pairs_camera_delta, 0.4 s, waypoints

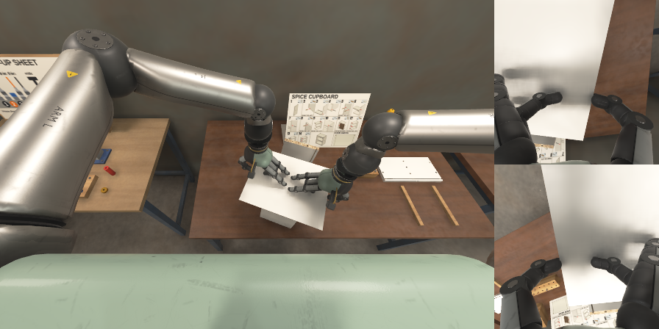R 251 104 618, -6 51 86, -93 -33 13, 41, tips 0 -31 130, 23 101 131, 0 28 130, -23 103 129. L 40 28 664, 4 56 83, -94 -26 22, 41, tips 0 30 130, 23 -103 129, 0 -28 131, -23 -103 129. Base. Head 0 57. Camera 855, 0 -54 -84

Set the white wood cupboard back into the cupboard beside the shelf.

R: position x=+1 y=+4 z=-5 rotation rx=+0.2 ry=-0.1 rz=+0.9 grip=-15 thumb thumb_x=+0 thumb_y=+19 thumb_z=-10 index index_x=+0 index_y=+2 index_z=-2 middle middle_x=+0 middle_y=+0 middle_z=+1 ring ring_x=+0 ring_y=+0 ring_z=+1 | L: position x=+19 y=+10 z=-7 rotation rx=-0.4 ry=+1.3 rz=+0.2 grip=-15 thumb thumb_x=+0 thumb_y=-17 thumb_z=-10 index index_x=+0 index_y=-1 index_z=+0 middle middle_x=+0 middle_y=+1 middle_z=-1 ring ring_x=+0 ring_y=+0 ring_z=+0 | base forward=+0 left=+0 turn_left=+0.0
